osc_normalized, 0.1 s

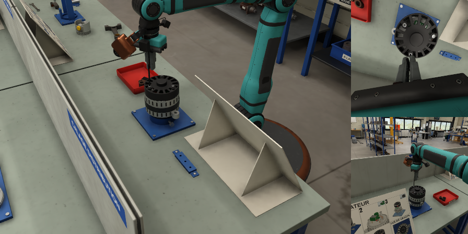R 526 81 255, 0 -1 -100, -71 70 -1, 4. Base. Camera 765 1186 894, -23 -76 -61, -96 29 -1

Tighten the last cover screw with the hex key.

[0.000, 0.000, 0.000, 0.000, 0.000, 0.000, 1.00, 0.000, 0.000, 0.000]
